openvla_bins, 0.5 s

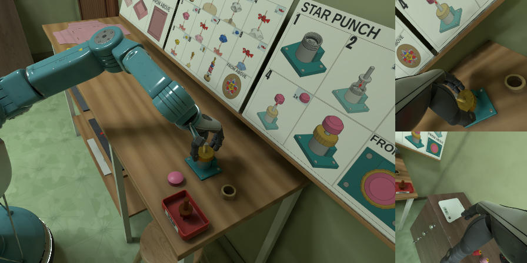R -305 104 320, -8 76 64, 84 40 -37, 96, tips 15 -12 123, 21 106 124, 4 106 125. L 21 53 755, -8 76 64, -72 40 -57, 56, tips 15 -11 124, 24 -83 126, 6 -83 126. Base. Camera 581, 8 -76 -64

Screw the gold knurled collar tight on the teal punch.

128 128 128 128 128 128 255 128 128 128 128 128 128 128 128 128 128 128 128 128 128 128 115 128 124 128 128 134 128 128 134 128 128 128 128
